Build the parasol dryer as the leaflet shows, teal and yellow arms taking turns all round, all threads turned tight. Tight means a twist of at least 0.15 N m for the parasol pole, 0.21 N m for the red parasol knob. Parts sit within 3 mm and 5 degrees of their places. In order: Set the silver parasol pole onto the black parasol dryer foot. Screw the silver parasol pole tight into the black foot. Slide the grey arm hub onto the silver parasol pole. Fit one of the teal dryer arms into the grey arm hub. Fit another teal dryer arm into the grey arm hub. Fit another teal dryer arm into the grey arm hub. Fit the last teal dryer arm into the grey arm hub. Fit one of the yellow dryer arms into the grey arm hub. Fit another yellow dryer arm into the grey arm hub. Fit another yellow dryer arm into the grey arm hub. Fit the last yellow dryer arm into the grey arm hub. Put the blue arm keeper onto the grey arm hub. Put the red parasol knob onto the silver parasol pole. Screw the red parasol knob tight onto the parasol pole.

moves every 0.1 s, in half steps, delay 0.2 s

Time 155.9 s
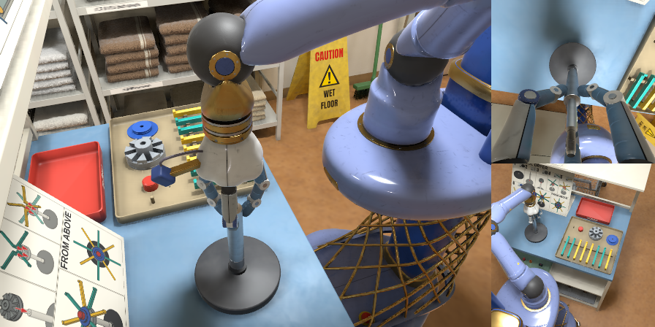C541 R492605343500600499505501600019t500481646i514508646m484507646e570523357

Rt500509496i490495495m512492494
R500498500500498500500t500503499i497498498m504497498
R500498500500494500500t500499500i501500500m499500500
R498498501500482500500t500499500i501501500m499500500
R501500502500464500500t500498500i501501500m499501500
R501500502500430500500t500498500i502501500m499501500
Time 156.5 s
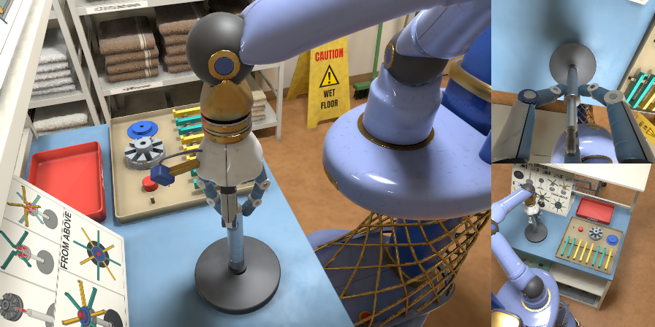C541 R492605343500600500503500600023t500480647i515509646m482508647e570523357

R501500502500398500500t500496499i505503500m496503499
R500498500500384500500i505502500m496503499e483476531
R500498500500380500500t500497500
R502500499500380500500t500499500i503501500m499502500
R501500502499380498500t500500501
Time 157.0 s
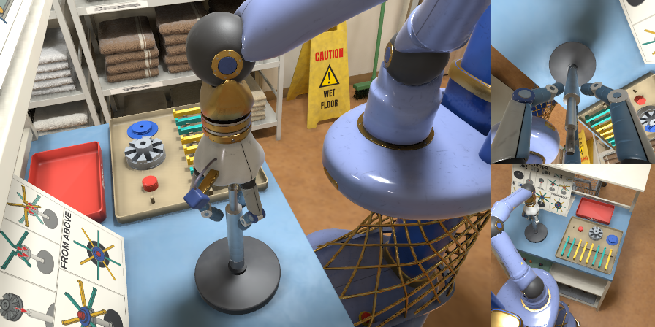C541 R492605343500600500431500572032t500475646i520512646m478511646e567518363

R500498500499380498500e481484527
R500498500500380500500
R500498500500380500500i500500501
R500498500500380500500
R500498500500380500500
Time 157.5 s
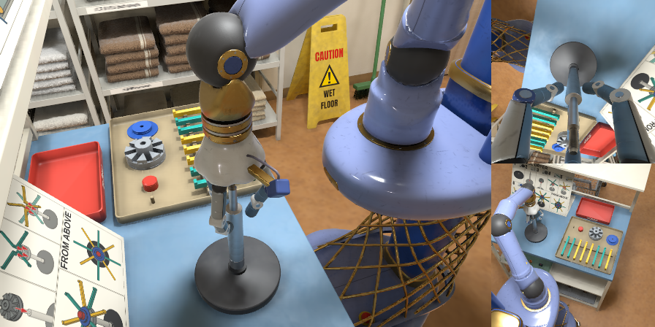C541 R492605343500600500404500471034t500475647i522512646m478512646e562513372

R500500500499380498500e486492520
R500500500499382498500
R500500500500380500500
R500498500500380500500
R500500500500382500500
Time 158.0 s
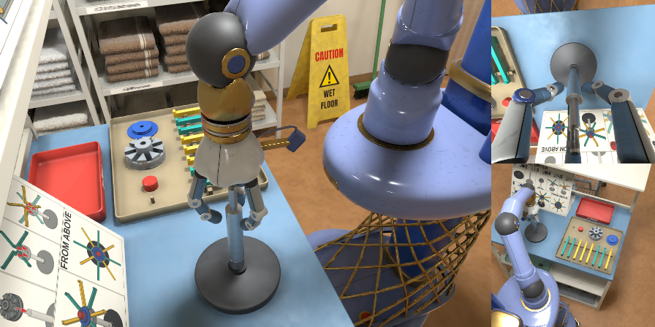C541 R492605343500600500482500402034t500475647i522512647m478512646e558510378

R499500498499380498500e488496514
R500498500499382498500
R500500500500380500500
R500500500498380501500
R502500499500382500500
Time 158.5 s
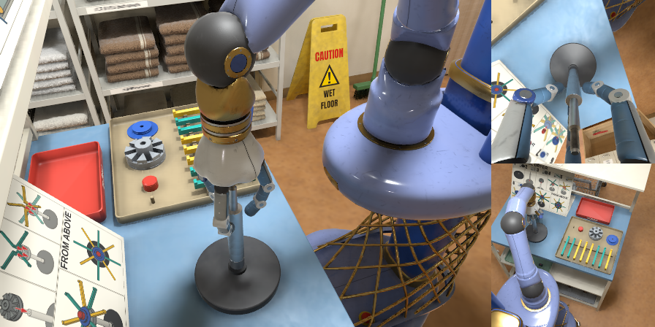C541 R492605343500600500579500439034t500475647i522512647m478512646e554509383

R501498502500388500500e493498511
R500498500500414500500
R500500500497444499500
R500500500499472498500
hold
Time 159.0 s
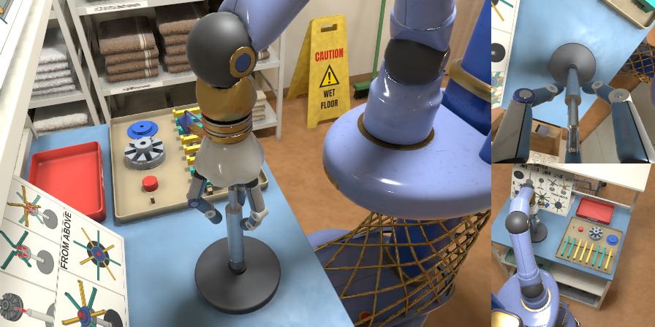C541 R492605343500600501596500528034t500475647i522512647m478512646e551508387

hold
Rt500504500i497498500m502499501
R500500500498504501500t500506500i495497500m504498501
Rt500506500i495497500m504498500
R500498500500504500500t500506500i495497500m505497500
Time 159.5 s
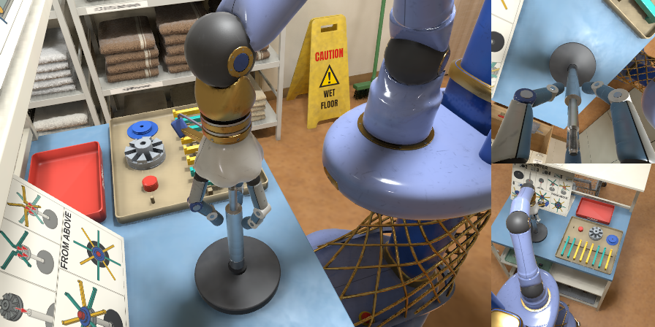C541 R492605343500600500594500535031t500477647i520512647m479512647e550508387

R500498500500506500500t500506500i495497500m505497500
R500500500500508500500t500501500i497498500m505497500
R501500502500520500500t500505498i494497497m505497497
R501500502500538500500t500511494i486493492m512493493
R501500502500572500500t500517491i480490487m518489488
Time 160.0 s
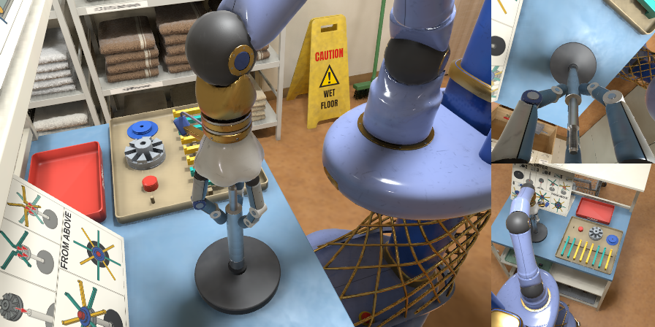C541 R492605343500600500596500529022t500482648i516509648m483510648e551508387

R501500502502600499500i480490488m519489488
R501500502502614499500e515504482
R502498499500618500500
R502498499500618500500m518488489
R500498500500618500500
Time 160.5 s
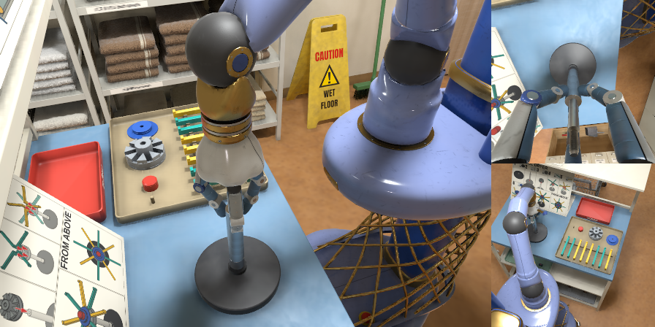C541 R492605343500600500588500453019t500483647i515508646m484510646e553508385

R500498500500618500500e517504481
R500498500500618500500
R500498500500618500500
R500498500500618500500
R500498500500618500500e516508476
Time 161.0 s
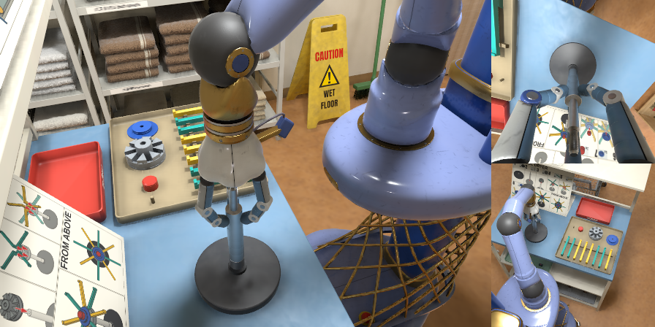C541 R493605343499600499500499400019t500483647i515508647m484509646e557509381

R500498500500616500500
R500498500500616500500
R498498501500618500500
R498498501500618500500e519514470
R498498501500618500500
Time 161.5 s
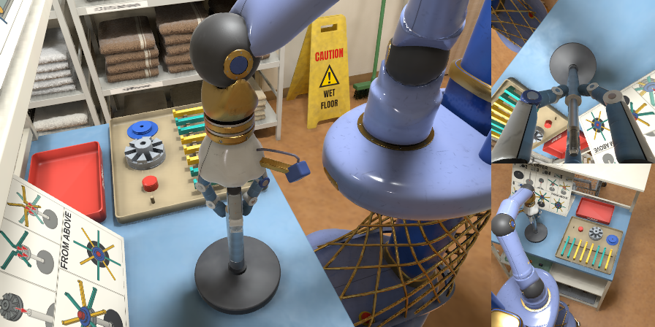C541 R493605342499600500412499452019t500483647i515508647m484509646e561511375

R498498501500616500500
R498498501500618500500e520518467
R498500501500618500500
R498500501501616502500
R499498503501618502500e521528464
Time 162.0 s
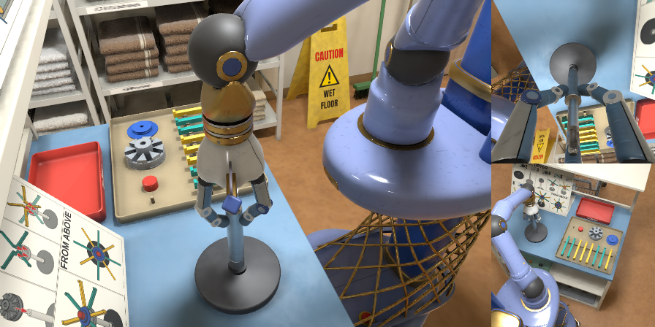C541 R493605342500600500416500555019t500483647i515508646m484509646e565515367

R499498503500614500500
R499498503500590500500
R499498503500564500500
R499498503500536500500
hold
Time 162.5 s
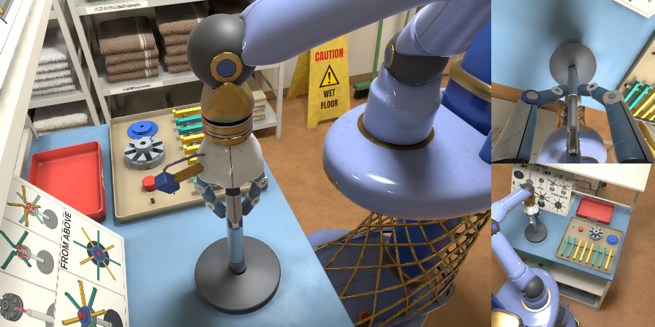C541 R492605342500600500495500600019t500483647i515508646m484509646e570522359

hold
hold
R499498503501498502500t500508496i490495495m509494495
R499498503501494502500t500499500i499500500m501500500
R499498503500482500500i501500500m499501500
R500500500500464500500t500499500i501501500m499501500
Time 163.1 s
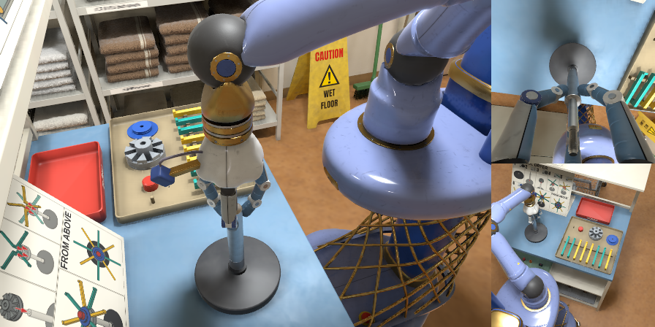C541 R492605342499600500505500600020t500482647i515508647m483509646e570523358

R501500502500430500500t500499500i502501500m499501500e491486517
R502500503502398499500t500498500i503502500m498501500
R501500502501384497500t500494499i506503500m496503500
R501498502499380498500i505503500m497502500
R501498502500380500500e483476534
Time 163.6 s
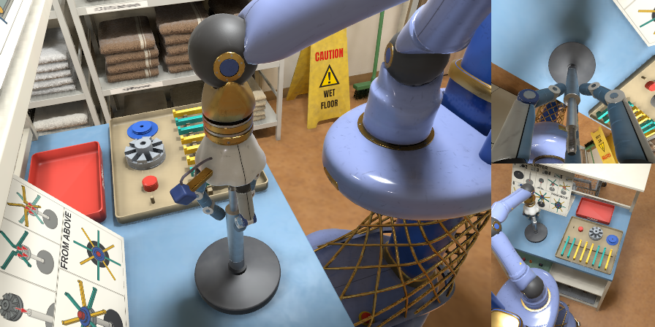C541 R493605343499600501449499586027t500478647i518510647m481510647e569519361

R500498500500380500500t500499500
R500500500499380498500t500501500
R498500501499380498500
R498498501500380500500e484488524
R497498499500380500500
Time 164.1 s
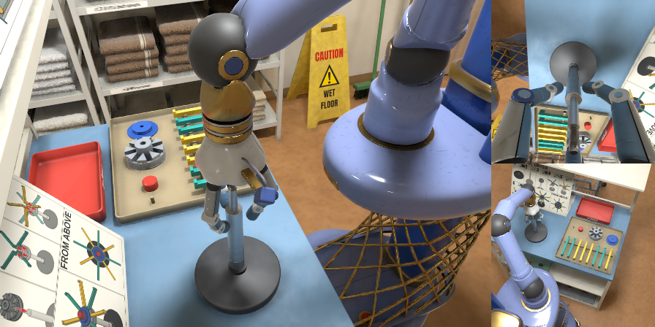C541 R492605343500600500400500493035t500474646i522512647m478512647e563513371

R497500499500380500500
R498500501500380500500
R500500500500380500500
R501498497502382499500e488496514
R501498497502382499500
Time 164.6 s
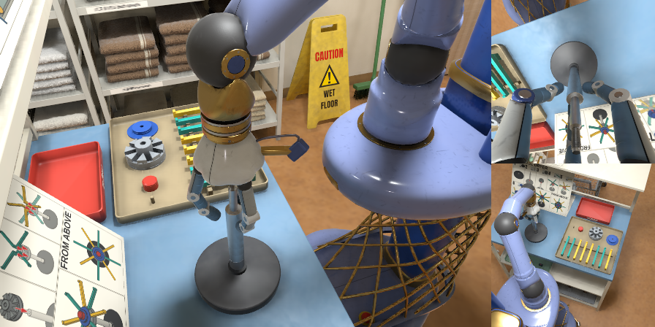C541 R492605343499600500461500408034t500475646i522512647m478512647e558510378

R502500499500382500500
R500500500499382498500
R502500499499380498500e490498515
R502500499500380500500
R503500501500382500500
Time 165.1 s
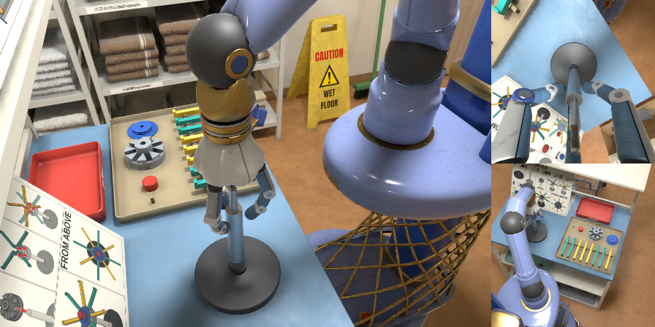C541 R492605343500600500564500423034t500475646i522512647m478512647e554509383

R501498502500380500500
R500498500500384500500
R502498499500412500500
R501500502500446500500
R501500502500474500500
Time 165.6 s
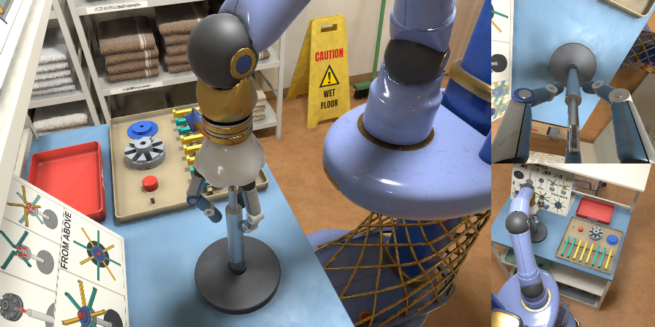C541 R492605342500600501598500518034t500475646i522512647m478512647e551508387

R500500500
hold
R500500500500500500500
hold
Rt500502500i497499500m503499500
Rt500504500i495497500m505497500
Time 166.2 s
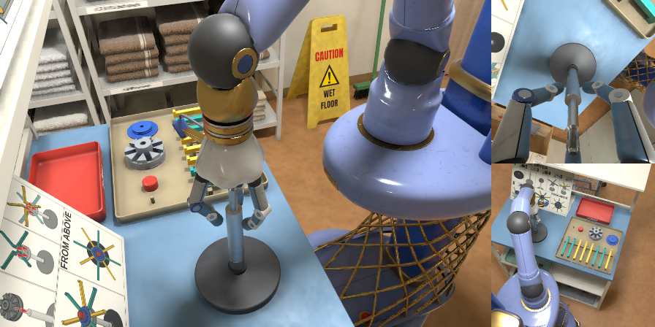C541 R492605343499600501594500535034t500475646i522512647m478512647e550508388

R500500500499502498500t500504500i495497500
R500500500499504498500t500504501i495497500m505497500
R500500500500506500500t500504500i495497499m505497499
R500498500501506502500t500505500i495497500m501500500
R500500500500508500500t500503499i496498498m504498498
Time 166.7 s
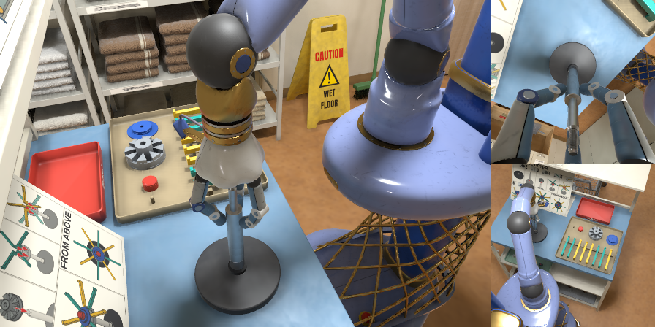C541 R492605343500600500594500533023t500480647i517509647m483509647e550508388

R500500500500520500500t500508496i489494494m512493494e507500491
R500500500500538500500t500513493i482490489m518489489
R500500500500570500500t500511495i485493492m515491492
R498498501500600500500
R498498501502614499500t500511495i484493492m514490492
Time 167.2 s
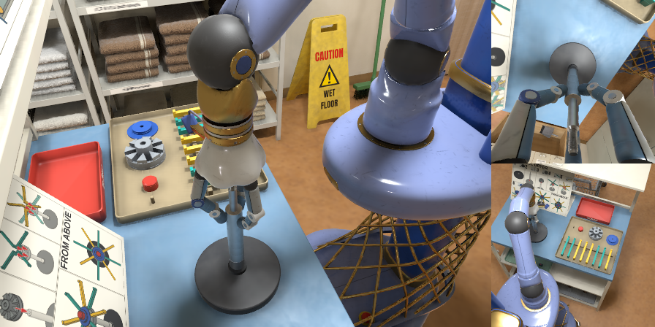C541 R493605342500600500599500512019t500482646i516508647m485509646e551508386

R498498501502618499500t500512494i483492490m516489490
R498498501502618499500t500514493i481491489m518488489e516504479
R500498500500618500500i480490488m519487488
R500498500500618500500
R499498503502618499500
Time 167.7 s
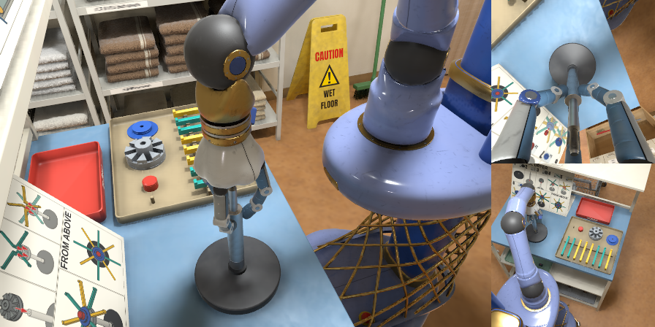C541 R492605342501600500561500421019t500482646i515508647m485509646e554509383

R499498503502616499500
R499498503502616499500e517506478
R499498503502618499500
R499498503502618499500
R499498503502618499500
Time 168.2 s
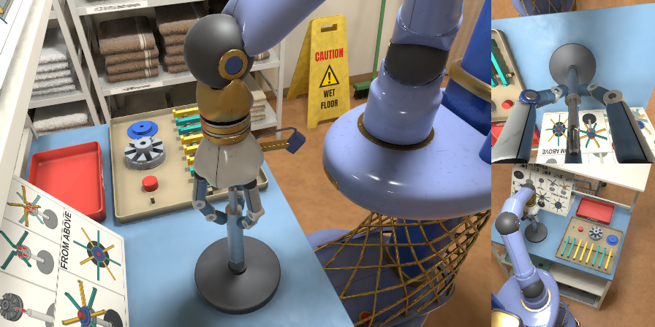C541 R492605342501600499459500409019t500482646i515508647m485509646e557510378

R499498503502618499500
R501498502500618500500e521512473
R501498502501618502500
R501498502502618499500i479492488
R499498503502618499500
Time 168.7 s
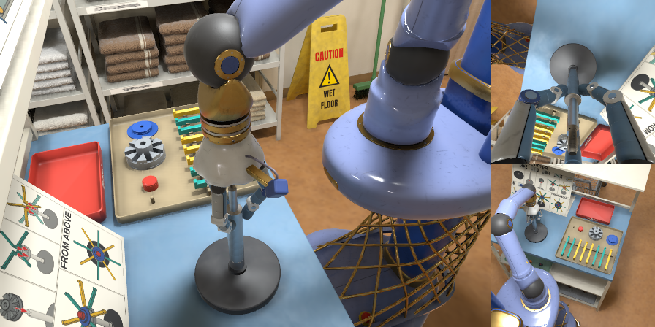C541 R492605342501600498400501493019t500482646i515508647m485509646e561512372

R499498503500616500500e523520468
R501498502500616500500
R501498502502618499500
R499498503502612499500
R498498501501590502500
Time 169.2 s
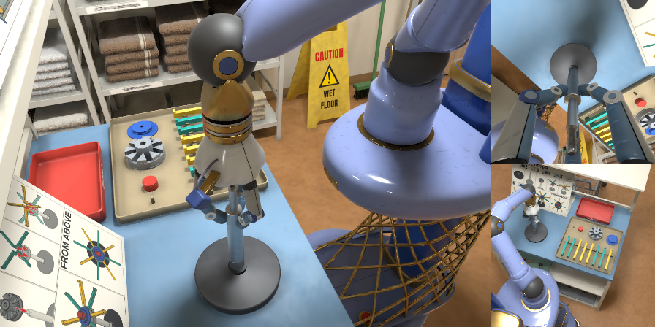C541 R492605343500600498447501585019t500482646i515508646m485509646e567517364

R500498500501566502500e514520477
R500498500500536500500
hold
hold
hold
